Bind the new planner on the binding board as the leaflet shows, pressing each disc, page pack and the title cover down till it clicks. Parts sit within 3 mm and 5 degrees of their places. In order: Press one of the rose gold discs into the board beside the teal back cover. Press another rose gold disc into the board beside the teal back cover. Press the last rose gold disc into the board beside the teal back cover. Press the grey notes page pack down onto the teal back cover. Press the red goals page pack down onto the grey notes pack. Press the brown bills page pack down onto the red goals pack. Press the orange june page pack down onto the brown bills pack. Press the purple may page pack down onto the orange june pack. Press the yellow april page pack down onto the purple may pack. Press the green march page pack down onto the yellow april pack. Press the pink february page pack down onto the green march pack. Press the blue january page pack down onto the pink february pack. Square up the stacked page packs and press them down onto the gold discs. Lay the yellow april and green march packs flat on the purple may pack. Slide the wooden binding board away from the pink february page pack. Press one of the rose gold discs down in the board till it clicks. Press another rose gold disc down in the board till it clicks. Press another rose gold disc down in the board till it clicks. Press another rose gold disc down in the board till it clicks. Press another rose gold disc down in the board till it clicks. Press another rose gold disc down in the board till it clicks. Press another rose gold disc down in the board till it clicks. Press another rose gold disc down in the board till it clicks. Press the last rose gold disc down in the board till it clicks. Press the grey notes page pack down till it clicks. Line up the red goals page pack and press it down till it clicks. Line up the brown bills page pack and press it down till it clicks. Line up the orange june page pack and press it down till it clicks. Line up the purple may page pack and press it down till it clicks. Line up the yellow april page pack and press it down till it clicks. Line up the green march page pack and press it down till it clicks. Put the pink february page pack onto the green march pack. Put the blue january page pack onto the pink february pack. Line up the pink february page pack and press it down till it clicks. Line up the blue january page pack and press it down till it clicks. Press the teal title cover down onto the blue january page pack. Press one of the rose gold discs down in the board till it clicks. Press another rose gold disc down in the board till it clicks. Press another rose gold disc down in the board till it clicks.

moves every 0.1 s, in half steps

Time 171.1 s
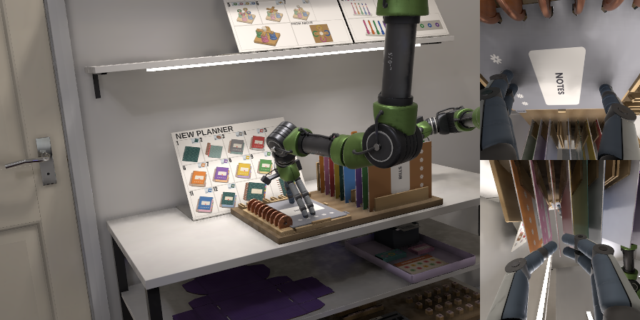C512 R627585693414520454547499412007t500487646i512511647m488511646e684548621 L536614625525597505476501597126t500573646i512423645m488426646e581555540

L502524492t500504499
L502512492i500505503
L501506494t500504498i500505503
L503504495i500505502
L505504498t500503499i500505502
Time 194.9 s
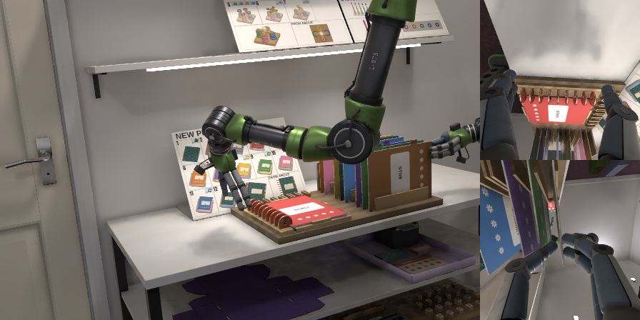C512 R639585643414520453547499412007t500488646i512512647m488512646e682555571 L489598604519598508462500593126t500575645i512426647m488426646e563553546

Rt500499500
hold
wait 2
Rt500505500i500494499m500496500
hold
Rt500505500i500494500
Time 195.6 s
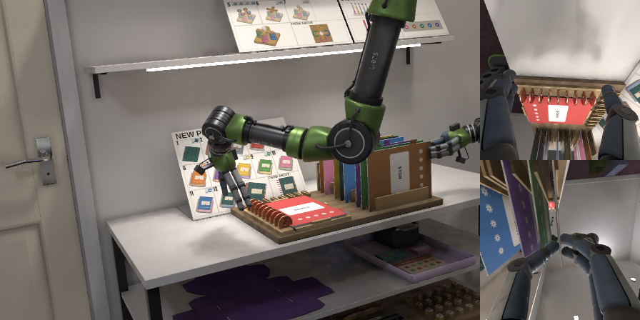C512 R639585643414520454547499412001t500491646i512508647m488509646e682555571 L489598604519598508462500593126t500575645i512426647m488426646e563553546

Ri500500499m500496500
Rt500500499i500500499m500496500
Rt500507497i500494498m500496499
Rt500518491i500484494m500488494
Rt500527483i500477488m500480488
Rt500529481i500475486m500478487
Rt500528482
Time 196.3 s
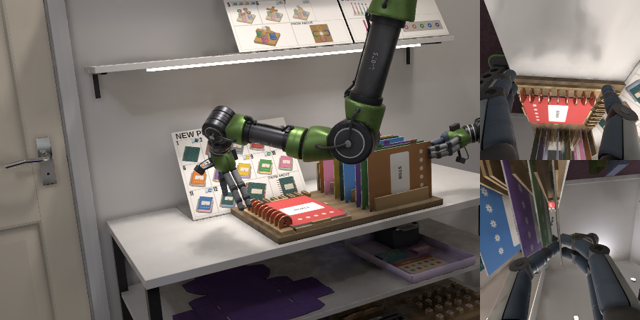C512 R639585643414520454547499412000t500494644i512507646m488507646e682555571 L489598604519598508462500593126t500575645i512426647m488426646e563553546

R503490499
R503478499
R501454498
R501426498
R499400497
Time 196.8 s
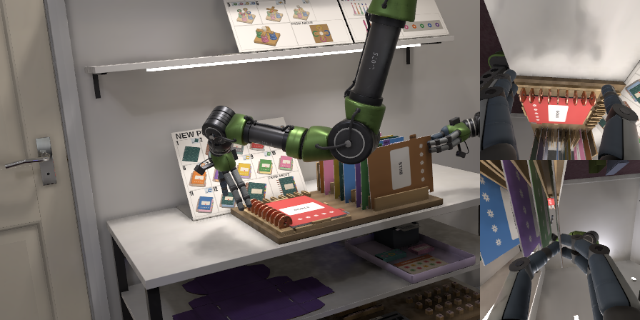C512 R639579643414521454547499412000t500494644i512507646m488507646e682555569 L489598604519598508462500593126t500575645i512426647m488426646e563553546

R497382497
R490372493
R481366489
R469366481
R454370475
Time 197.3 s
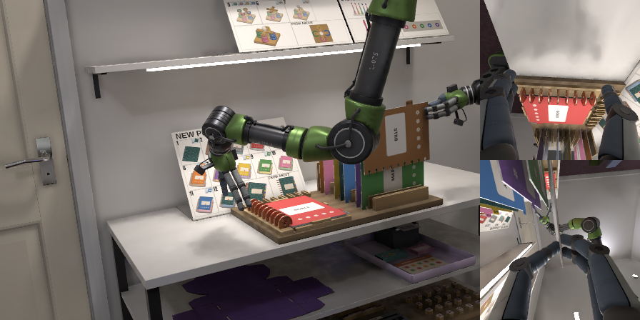C512 R636552642414521454547499412000t500494644i512507646m488507646e682554568 L489598604519598508462500593126t500575645i512426647m488426646e563553546

R434392472494502508500
R410424472483506518500
R393454469474510528500
R391472463470512532500
R400482458467516533500
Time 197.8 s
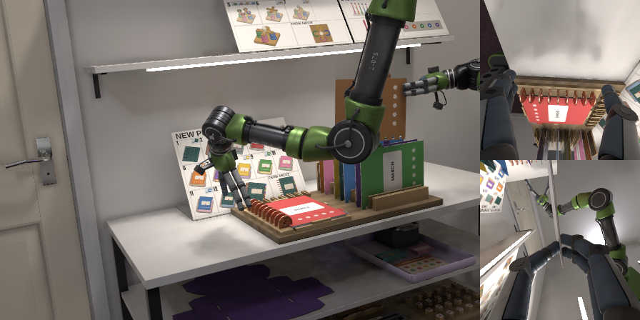C512 R617535636411506456544494410000t500494644i512507646m488507646e688553563 L489598604519598508462500593126t500575645i512426647m488426646e563553546

R409488454467518533500
R419496452466522531500
R427504453466524526500t500526483i500476487m500477487
R433516454463524523500
R438526454463526518500
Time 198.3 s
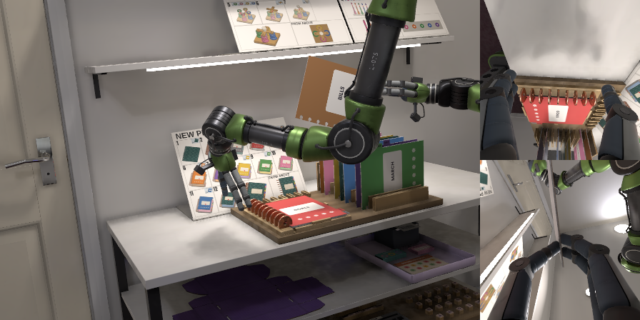C512 R598533627407477471534480408000t500494644i512507646m488507646e704549555 L489598603519598508462500593126t500575645i512426647m488426646e563553546

R440536453464526516500
R441544451464526516500
R441550451464526516500
R439554450464526516500
R438554447465526519500
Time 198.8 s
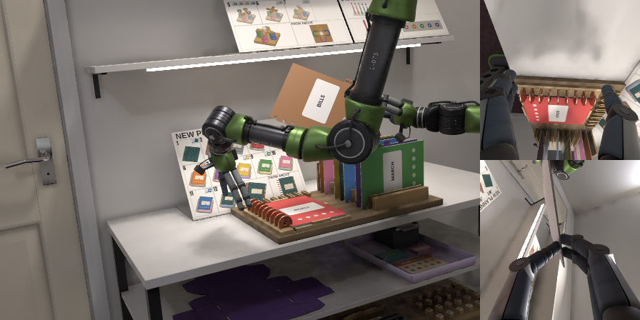C512 R585542618408461497520459411000t500494644i512507646m488507646e719548569 L489598604519598508462500593126t500575645i512426647m488426646e563553546

R439552446465526519500
R443556447465526519500
R446558449464526516500t500525484m500476485
R452562456465526515500
R456566462464528512500
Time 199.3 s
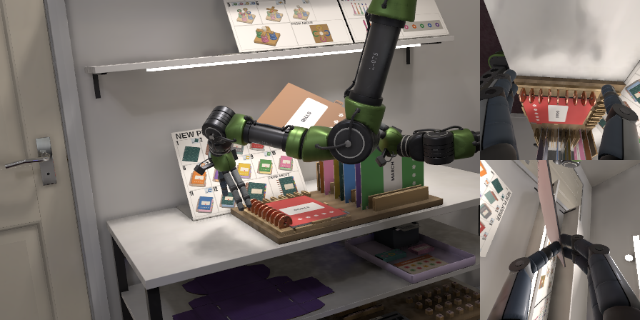C512 R572555608416452526511438422000t500494644i512507646m488507646e706553586 L489598604519598508462500593126t500575645i512426647m488426646e563553546

R462574474465528510500
R467578480464530507500
R472584489464530506500
R474588495463530503500
R476592495463528503500
